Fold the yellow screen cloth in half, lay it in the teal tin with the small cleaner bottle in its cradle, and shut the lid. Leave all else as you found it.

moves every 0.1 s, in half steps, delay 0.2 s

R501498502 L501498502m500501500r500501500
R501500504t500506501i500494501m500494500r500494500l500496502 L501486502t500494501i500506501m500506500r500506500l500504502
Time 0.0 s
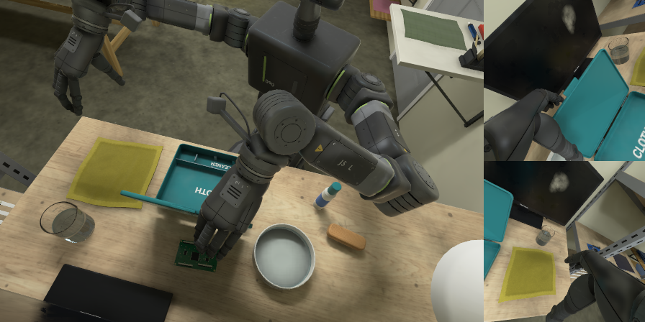C560 R427606353500600500439500421096t515488623i521606624m504606625r487607622l472604602e427598439 L499611286500600500561500579096t515512623i521394624m504394625r487393622l472396602e584600300

R501502507500498500500t500511501i500489501m500488500r500488500l500491504 L501466502t500489501i500511501m500512500r500512500l500509504
R499506511500496500500t500511501i500488501m500488500r500488500 L503438503t500489501i500512501m500512500r500512500
R495508515498496501500t500512500i500488500m500488500r500488500 L500416506t500488500i500512500m500512500r500512500l500504502
R493512519498494501500t500512500i500489500m500488500r500488500l501495503 L492402512500502500500t500488500i500511500m500512500r500512500l501505503
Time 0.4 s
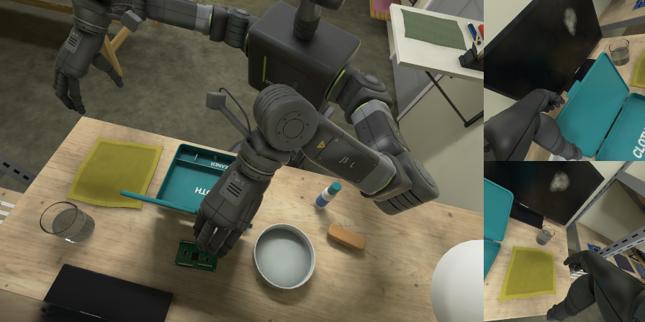C560 R427607354500600500439500421086t515496624i521597626m504598625r488598622l472598605e427599439 L499607286500600500561500579086t515504624i521403626m504402625r488402622l472402605e583599301

R492514521498494501500t500512500i500489500m500488500r500488500l501491503 L483400523498504501500t500488500i500511500m500512500r500512500l501510503
R491516524500492500500t500513500i500489500m500488500r500488500l501486503 L469428543498510501500t500487500i500511500m500512500r500512500l501515503
R491518526500492500500t500506500i500493500r500493500l500488501 L450470565498514501500t500494500i500507500m500507500r500507500e457472524
R488522529500490500500t501511499i500495499m500497499r500495500l500492500 L437510579498516501500t500489499i500505499m500503499r500505500l500507500
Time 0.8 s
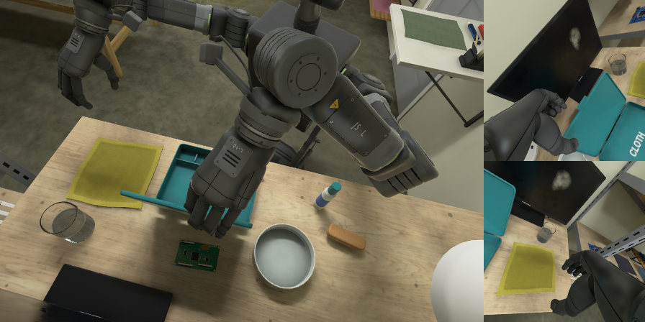C560 R425610357499600499442499418058t515510624i521583626m504583625r488583622l473590609e426601444 L497588289500600500563500578058t515490624i521417626m504417625r488417622l473411609e576589305

R487524530498490501500t500499500i500498500m500498500l499500500 L435526581498516501500t500501500i500502500m500502500l499500500
R488524532498490501500t500503500i500497500m500496500r500497500l500497500 L435536581498518501500t500497500i500503500m500504500r500503500l500503500
R490524530498490501500t500509499i500494500m500497500 L437538579498518501500t500491499i500506500m500503500l500503500
R490522530497490500500t502527493i500486497m500493498 L438544578500518503500t502473493i500514497m500507498
